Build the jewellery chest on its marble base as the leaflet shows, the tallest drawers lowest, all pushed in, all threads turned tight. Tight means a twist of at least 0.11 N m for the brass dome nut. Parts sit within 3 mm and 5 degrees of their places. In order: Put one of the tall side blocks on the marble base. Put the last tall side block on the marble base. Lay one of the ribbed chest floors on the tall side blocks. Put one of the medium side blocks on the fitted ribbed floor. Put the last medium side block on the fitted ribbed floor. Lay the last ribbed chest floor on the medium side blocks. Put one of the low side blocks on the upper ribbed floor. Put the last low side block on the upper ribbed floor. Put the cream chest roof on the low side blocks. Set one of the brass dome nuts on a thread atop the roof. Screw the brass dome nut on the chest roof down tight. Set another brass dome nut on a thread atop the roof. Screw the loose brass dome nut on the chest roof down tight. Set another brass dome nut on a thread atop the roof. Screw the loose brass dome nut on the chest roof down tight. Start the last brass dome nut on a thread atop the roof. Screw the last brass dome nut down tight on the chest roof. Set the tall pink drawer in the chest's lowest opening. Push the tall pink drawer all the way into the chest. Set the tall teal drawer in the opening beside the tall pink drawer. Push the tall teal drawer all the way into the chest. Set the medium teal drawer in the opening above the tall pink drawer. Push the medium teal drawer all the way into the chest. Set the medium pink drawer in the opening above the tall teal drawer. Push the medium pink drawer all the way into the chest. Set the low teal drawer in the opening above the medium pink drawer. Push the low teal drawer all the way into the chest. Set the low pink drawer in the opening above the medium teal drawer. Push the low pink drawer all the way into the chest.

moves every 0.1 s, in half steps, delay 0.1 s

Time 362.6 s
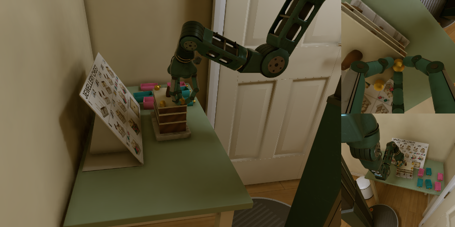C529 R511594444501600500542499409021t500482652i517510653m483510652e578558437

R500500502498390502500i502501500
R504502500498390502500
R504502500500416502500t500504501i496497500m504497500
R502502500500458502500
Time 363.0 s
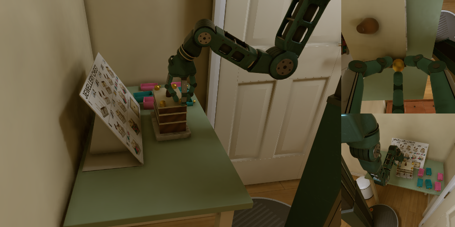C529 R511594444501600499591499459026t500479652i519511653m481511653e588561440

R500502500500490500500t500504500
Rt500501500i495497500m505497500
R500500500500526500500t500504498i495497498m505497498
R498498500500568500500t500509496i489494494m510494494
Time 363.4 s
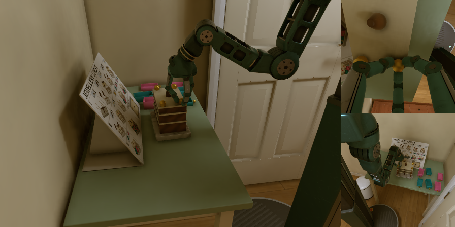C529 R511595444500600500597500475018t500483653i515509653m484509653e589561441

R496498502500598500500t500514493i484491490m516491490
R496498502500608500500i484491490m516490490
R498498500502608500500
R500498498502610500500
